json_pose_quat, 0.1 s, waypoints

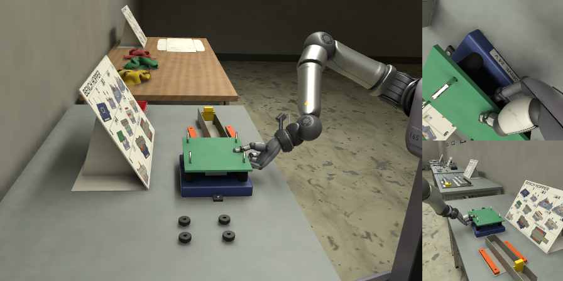R 615 -160 76, 94 -33 11, 12 1 -99, 0, tips 13 33 103, 21 45 106, 5 46 105, -8 32 50. Base. Camera 1088 725 522, -38 -84 -38, -92 40 4
{"arm": {"position": [0.615, -0.160, 0.076], "rotation": [0.447, -0.373, 0.553, -0.596], "gripper": 0.000, "thumb": [0.013, 0.033, 0.103], "index": [0.021, 0.045, 0.106], "middle": [0.005, 0.046, 0.105], "ring": [-0.008, 0.032, 0.050]}, "base": [0.000, 0.000, 0.000]}

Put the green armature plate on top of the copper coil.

{"arm": {"position": [0.614, -0.160, 0.077], "rotation": [0.447, -0.373, 0.552, -0.597], "index": [0.020, 0.046, 0.106], "middle": [0.005, 0.047, 0.104]}, "base": [-0.001, 0.000, 0.000]}
